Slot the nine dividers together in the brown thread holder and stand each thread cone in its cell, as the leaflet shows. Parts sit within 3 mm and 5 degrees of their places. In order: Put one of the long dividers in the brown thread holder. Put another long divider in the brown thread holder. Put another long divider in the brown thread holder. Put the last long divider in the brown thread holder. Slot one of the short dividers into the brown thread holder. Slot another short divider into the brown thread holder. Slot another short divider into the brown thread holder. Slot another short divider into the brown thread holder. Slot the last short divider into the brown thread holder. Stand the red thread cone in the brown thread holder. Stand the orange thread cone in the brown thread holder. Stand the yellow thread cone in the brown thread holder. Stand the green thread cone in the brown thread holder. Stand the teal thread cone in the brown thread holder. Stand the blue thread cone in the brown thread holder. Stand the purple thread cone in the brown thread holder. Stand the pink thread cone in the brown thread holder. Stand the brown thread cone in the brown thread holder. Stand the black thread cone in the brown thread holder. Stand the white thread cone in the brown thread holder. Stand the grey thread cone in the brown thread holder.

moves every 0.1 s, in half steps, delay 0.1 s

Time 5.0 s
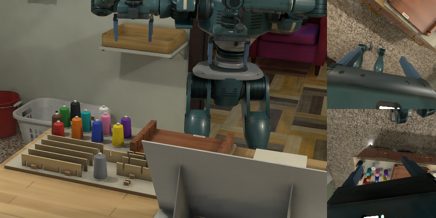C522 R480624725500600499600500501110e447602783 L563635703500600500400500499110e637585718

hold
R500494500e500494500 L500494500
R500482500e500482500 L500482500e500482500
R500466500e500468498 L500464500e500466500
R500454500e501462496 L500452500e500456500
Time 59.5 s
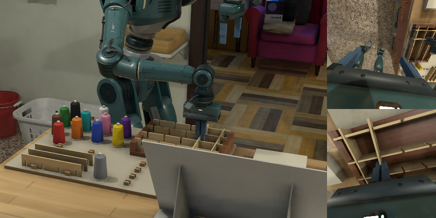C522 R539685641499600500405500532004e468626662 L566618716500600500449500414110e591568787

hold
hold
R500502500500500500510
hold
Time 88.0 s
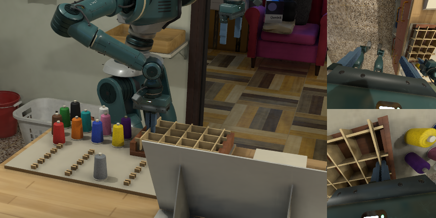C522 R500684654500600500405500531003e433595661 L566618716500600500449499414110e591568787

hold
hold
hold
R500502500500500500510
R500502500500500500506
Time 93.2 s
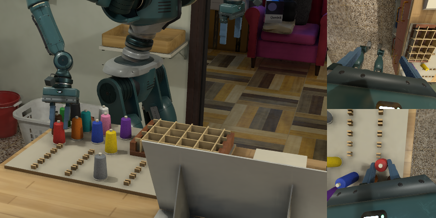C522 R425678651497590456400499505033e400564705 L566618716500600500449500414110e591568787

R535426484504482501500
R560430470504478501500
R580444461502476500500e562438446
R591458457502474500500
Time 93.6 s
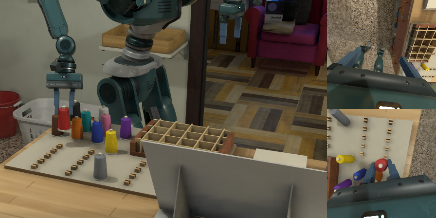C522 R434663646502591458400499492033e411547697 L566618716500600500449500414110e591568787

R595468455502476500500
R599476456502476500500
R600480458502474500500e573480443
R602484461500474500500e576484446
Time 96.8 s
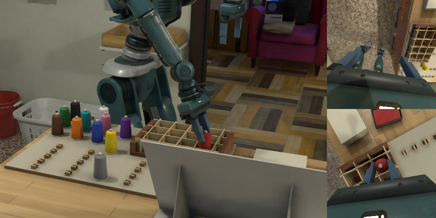C522 R543675626536590476446499416033e480566655 L566618716500600500449499414110e591568787

R500508500
hold
hold
hold
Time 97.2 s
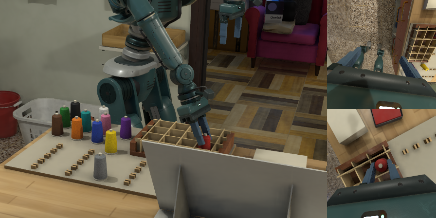C522 R543676626537590476446499416033e480567654 L566618716500600500449500414110e591568787

R500500500500500500510
hold
hold
hold
R500488500
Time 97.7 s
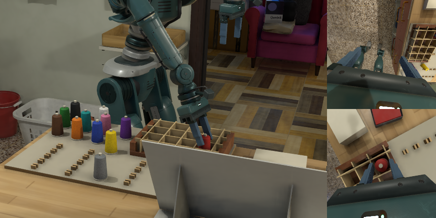C522 R543676626537590476446499416043e480567654 L566618716500600500449499414110e591568787

R500466500
R483448507500498502500
R453440516499492506500e445448513
R423450525501488508508e422452515
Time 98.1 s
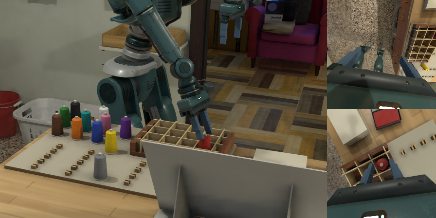C522 R540668627536590476447498415043e473559656 L566618716500600500449499414110e591568787

R403470532503486509500e414464518
R394490539503486509500e417472520
R392498540502486511500e431470525
R392500540502486511500e446464529
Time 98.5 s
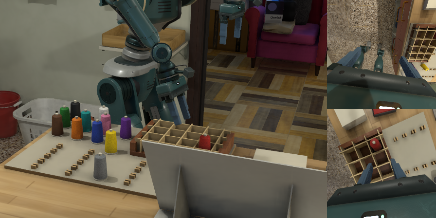C522 R519662634533592480456496410051e456551661 L566618716500600500449499414110e591568787

R390502538504486511500e460462532
R390504538505484509500e460466532
R390504538503484509500e446478533
R390504538503486509500
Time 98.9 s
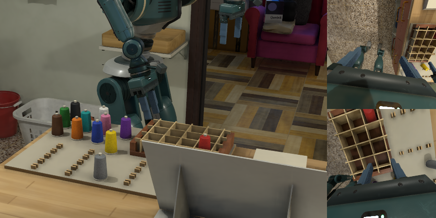C522 R495662642529595485467495406051e445544668 L566618716499600500449499414110e591568787

R390504538503486509500
R390506538505484509500
R390508538504484511500
R392510538505484509500
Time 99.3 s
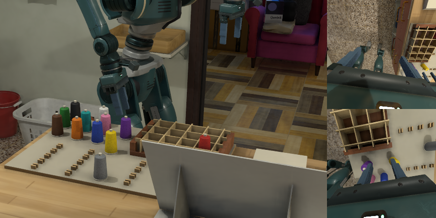C522 R472663650524597490478496403051e427544679 L566618716499600500449499414110e591568787

R390510538505484509500
R392514536505486507500
R396520537505486507500
R418524531503486507500
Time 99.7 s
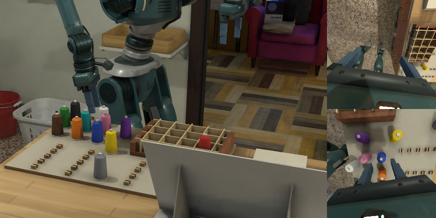C522 R448666659520598496489498401051e413547692 L566618716500600500449499414110e591568787

R446526519501490506500
R472520509501494504500
R489510502
hold
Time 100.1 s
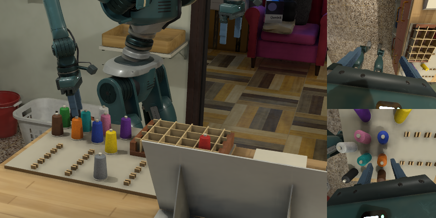C522 R438670663517599498495499400051e411550694 L566618716500600500449499414110e591568787

hold
hold
R500510498
R500522498
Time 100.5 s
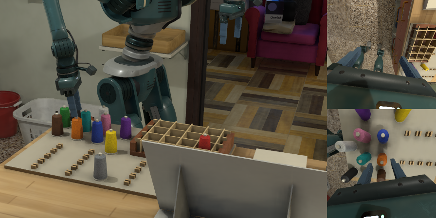C522 R438671663517599498495499400051e411550693 L566618716500600500449499414110e591568787

R500536500
R500544500
R500536500
R500524500
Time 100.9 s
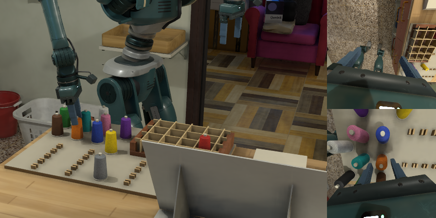C522 R438679663517599498495499400051e413556686 L566618716500600500449500414110e591568787

R500512500
hold
hold
R500498500500500500460
R500500500500500500460
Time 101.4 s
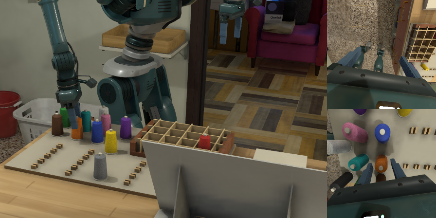C522 R438681663517599498495499400051e413557685 L566618716500600500449500414110e591568787

R500500500500500500460
R500500500500500500460
R500500500500500500466
hold
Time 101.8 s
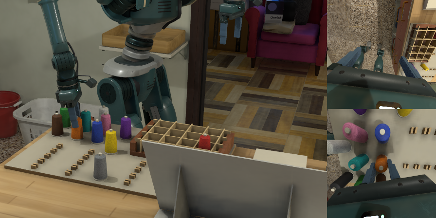C522 R438681663517599498495499400033e413557685 L566618716500600500449500414110e591568787

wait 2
R500484500
R502464500
R506440499
R513420496
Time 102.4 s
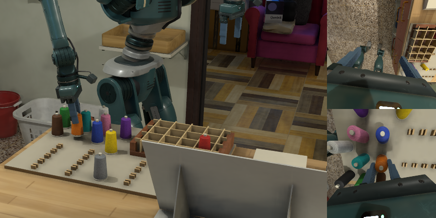C522 R438673662516599498495499400033e412551690 L566618716500600500449500414110e591568787

R528412489e497454554
R547416484e505460539
R569432475
R584452470
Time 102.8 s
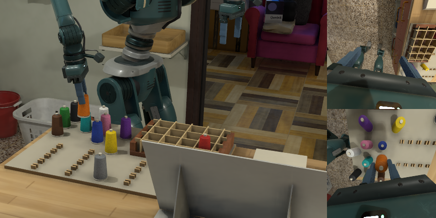C522 R448656659516599498495499400033e414542698 L566618716500600500449500414110e591568787

R593472467
R597486466
R599494464
R599498464
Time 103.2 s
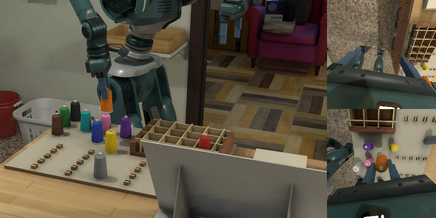C522 R469652651516599498495499400033e423542686 L566618716500600500449500414110e591568787

R599502466
R599504464
R601504464
R601506464
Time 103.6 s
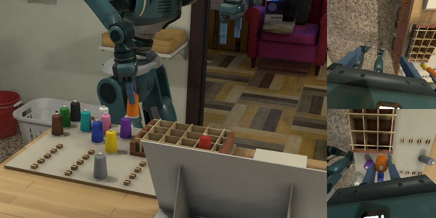C522 R491652643516599498495499400033e431550672 L566618716500600500449500414110e591568787

R599508464
R595510467498498498500e519606446
R573508476e507616461
R551506486498498498500e496632477
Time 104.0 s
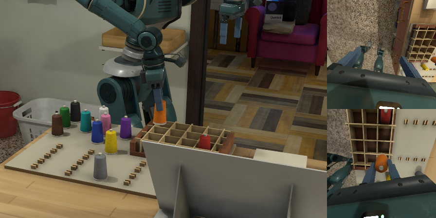C522 R510655637517599499496499400033e436571661 L566618716500600500449500414110e591568787

R537504486e491662492 Le500500500
R531506483e507678505
R529510487500502500500e529644509
R544510489e550598502
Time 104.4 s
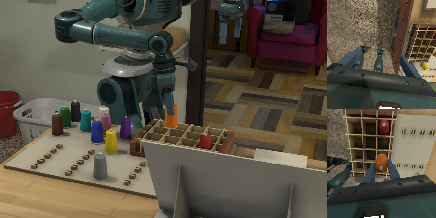C522 R517656634518598499495499400033e437605661 L566618716500600500449500414110e591568787

R560524484e567574497
R564534482e571560498
R542536489
R519528495
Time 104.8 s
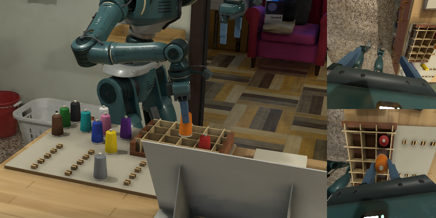C522 R529663630517599499495500400033e451618660 L566618716500600500449500414110e591568787

R504514499
hold
hold
R496500497
R494504497
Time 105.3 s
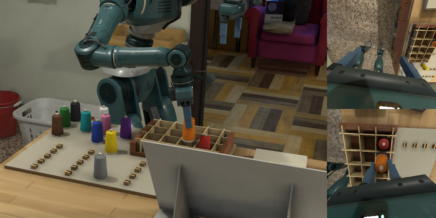C522 R529665630517598498495499400033e451619661 L566618716500600500449500414110e591568787

R496514497500502500500
R498526500
R500540500
R500546500
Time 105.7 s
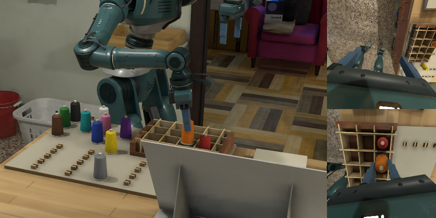C522 R528669630517598498494499400033e451620662 L566618716500600500449499414110e591568787

R500540500
R500526500
R500514500
R500508500
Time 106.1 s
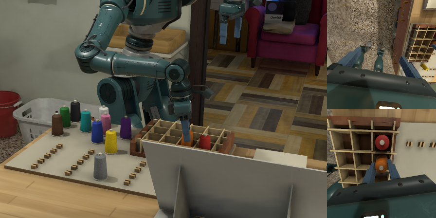C522 R528676630517598498494499400033e451622663 L566618716500600500449500414110e591568787

R500504500
hold
hold
R500502500500500500510
hold
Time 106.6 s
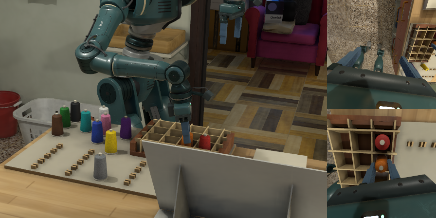C522 R528677630517598498494499400033e451623663 L566618716500600500449499414110e591568787

hold
hold
R500490500
R500474500
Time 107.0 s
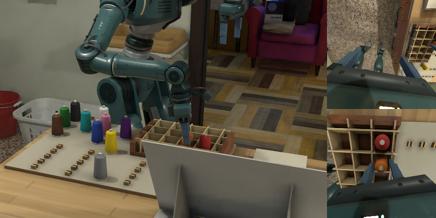C522 R528677630517599498494499400043e451622663 L566618716500600500449500414110e591568787

R490454500
R473436504
R454442506500500500508e454456496
R442468506e443448500
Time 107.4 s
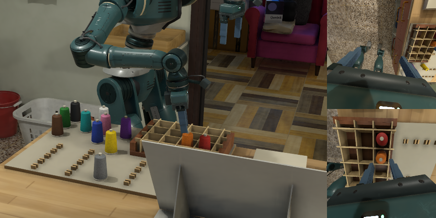C522 R523665630517598497494498400044e444615661 L566618716500600500449499414110e591568787

R438486508e435418499
R442492506502498500500e447366491
R456494507e483326483
R471498505e520334487
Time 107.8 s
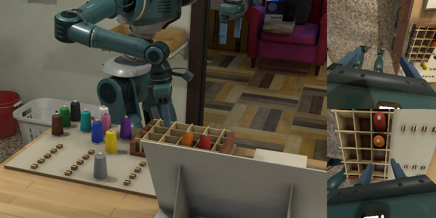C522 R511663632517598498495499400051e435588660 L566618716500600500449500414110e591568787

R475500504e523390498
R473500502500502500500e509438506
R473498502e503454509
R473500504
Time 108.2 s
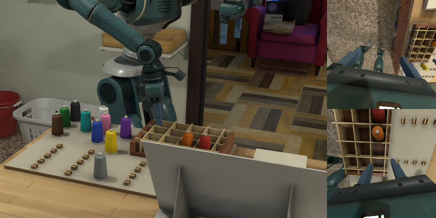C522 R506663633517598498495499400051e438570660 L566618716500600500449500414110e591568787

R473500504
R457500505
R425502510
R403506512
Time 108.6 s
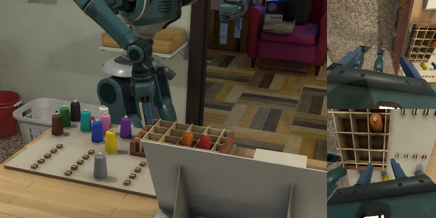C522 R495663634517598498495499400051e436560664 L566618716500600500449500414110e591568787

R396510513
R402516514
R413522512
R434526509
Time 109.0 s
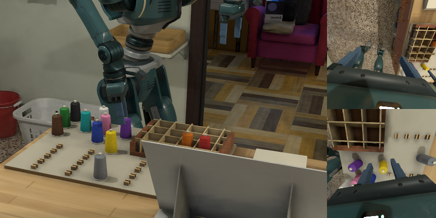C522 R474666637517598498495499400051e430554671 L566618716500600500449499414110e591568787

R461528505
R483522503
R494510499
R498502500
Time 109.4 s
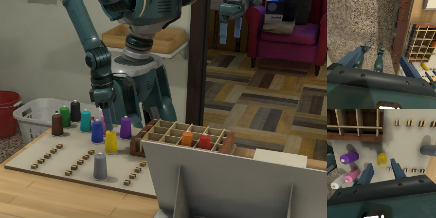C522 R469670638517598498495499400051e429555671 L566618716500600500449499414110e591568787

hold
hold
R500510500
R502522502
R502538502
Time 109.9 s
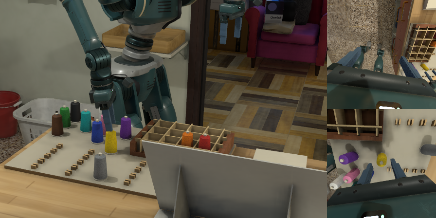C522 R469673638517599498495499400051e429557669 L566618716500600500449499414110e591568787

R500544500
R500538500
R500524500
R500510498
